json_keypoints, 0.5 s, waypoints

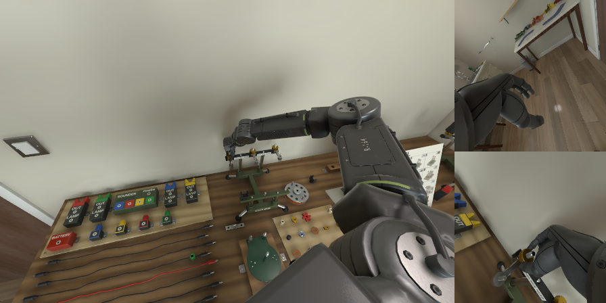R 590 -326 1019, -2 0 -100, 100 1 -2, 12, tips 11 22 104, 14 56 105, 6 37 56, -8 34 50, -17 33 46. L 470 685 1109, -1 0 -100, 8 -100 0, 44, tips 12 -11 105, 20 -67 105, 6 -68 105, -8 -34 55, -18 -33 50. Base. Head -30 43. Camera 126 -42 1544, 63 -37 -68, -51 -86 0
{"right": {"points": [592.0, -325.4, 1138.7, 573.9, -325.7, 1019.1, 605.6, -325.4, 1018.5], "thumb": [10.7, 22.4, 103.8], "index": [13.6, 56.4, 105.2], "middle": [5.7, 37.0, 55.9], "ring": [-7.9, 33.9, 50.4], "little": [-17.5, 32.9, 45.6]}, "left": {"points": [470.8, 684.4, 1229.1, 472.2, 652.6, 1109.0, 467.0, 716.6, 1109.2], "thumb": [12.4, -10.8, 104.6], "index": [20.3, -67.2, 105.1], "middle": [5.7, -67.9, 104.9], "ring": [-7.9, -33.8, 55.1], "little": [-18.1, -33.2, 49.8]}, "base": [0.0, 0.0, 0.000], "head": [-0.531, 0.752]}

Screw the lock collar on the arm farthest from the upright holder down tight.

{"right": {"points": [590.6, -324.4, 1140.0, 582.2, -319.7, 1019.9, 599.3, -330.2, 1020.0], "thumb": [15.1, 38.8, 99.0], "index": [15.6, 38.8, 99.6], "middle": [5.7, 37.6, 53.3], "ring": [-8.8, 34.8, 48.1], "little": [-17.6, 34.0, 43.3]}, "left": {"points": [470.3, 685.2, 1228.9, 471.8, 653.3, 1108.9, 466.7, 717.5, 1109.0], "thumb": [12.5, -10.9, 104.6], "index": [20.3, -67.4, 105.1], "middle": [5.7, -68.0, 104.8], "ring": [-7.9, -33.7, 54.6], "little": [-18.0, -33.3, 49.8]}, "base": [-0.1, 0.0, 0.000], "head": [-0.530, 0.752]}
